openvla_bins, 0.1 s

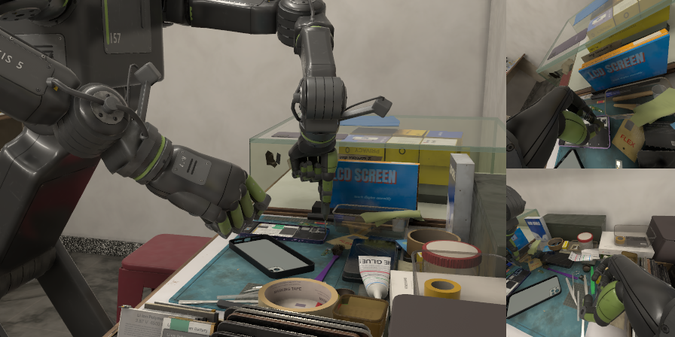R -29 63 729, 20 62 76, 95 5 -30, 16, tips 17 25 107, 17 69 108, 6 44 74, -10 40 66, -21 39 59. L 129 50 1032, 9 96 26, 10 25 -96, 1, tips 17 -34 124, 16 -56 126, 6 -45 62, -10 -44 55, -20 -38 54. Base. Camera 349, -1 -98 -21

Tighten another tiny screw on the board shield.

128 128 128 128 128 128 43 128 128 128 128 128 128 128 128 128 128 128 128 128 128 128 128 128 128 128 145 132 0 128 128 128 128 128 128 128 128 128 128 128 128 128 128 128 128 128 128
